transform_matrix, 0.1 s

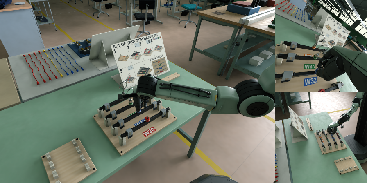R 651 119 118, 2 -2 -100, 60 -80 3, 6, tips 19 44 149, 28 69 149, 5 69 150, -16 65 145. Base. Camera 321 621 709, 43 -64 -63, -82 -57 2
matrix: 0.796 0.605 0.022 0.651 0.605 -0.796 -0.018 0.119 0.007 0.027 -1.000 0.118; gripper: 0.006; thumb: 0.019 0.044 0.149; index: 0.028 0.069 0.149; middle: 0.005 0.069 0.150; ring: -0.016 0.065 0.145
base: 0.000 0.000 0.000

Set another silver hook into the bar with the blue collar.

matrix: 0.797 0.604 0.021 0.651 0.605 -0.796 -0.017 0.119 0.007 0.026 -1.000 0.118; gripper: 0.008; thumb: 0.019 0.043 0.149; index: 0.028 0.070 0.149; middle: 0.005 0.070 0.150; ring: -0.016 0.066 0.145
